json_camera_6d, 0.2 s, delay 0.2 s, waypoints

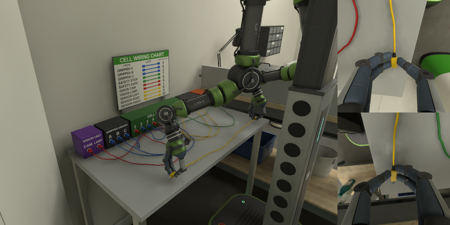R 546 30 1380, 0 89 45, -73 -31 60, 8, tips 0 -13 144, 12 11 146, -12 12 146. L 21 240 889, -7 92 39, 69 32 -65, 8, tips 0 14 145, 12 -12 146, -12 -11 146. Base. Camera 1397, -2 -93 -38
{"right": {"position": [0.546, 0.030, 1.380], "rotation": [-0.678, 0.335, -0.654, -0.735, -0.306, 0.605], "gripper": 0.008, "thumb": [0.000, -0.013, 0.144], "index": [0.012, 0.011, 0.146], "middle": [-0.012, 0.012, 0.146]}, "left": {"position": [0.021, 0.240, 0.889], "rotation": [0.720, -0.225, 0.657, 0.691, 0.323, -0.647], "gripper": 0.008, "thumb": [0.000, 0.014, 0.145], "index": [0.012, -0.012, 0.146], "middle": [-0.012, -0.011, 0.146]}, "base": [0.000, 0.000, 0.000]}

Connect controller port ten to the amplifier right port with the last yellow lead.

{"right": {"position": [0.511, 0.005, 1.384], "rotation": [-0.524, 0.374, -0.766, -0.852, -0.253, 0.459], "gripper": 0.000, "thumb": [0.000, -0.008, 0.142], "index": [0.012, 0.006, 0.144], "middle": [-0.012, 0.006, 0.144]}, "left": {"position": [0.022, 0.200, 0.928], "rotation": [0.852, -0.166, 0.497, 0.520, 0.384, -0.763], "gripper": 0.000, "thumb": [0.000, 0.009, 0.143], "index": [0.012, -0.006, 0.144], "middle": [-0.012, -0.006, 0.144]}, "base": [0.001, 0.000, 0.000]}
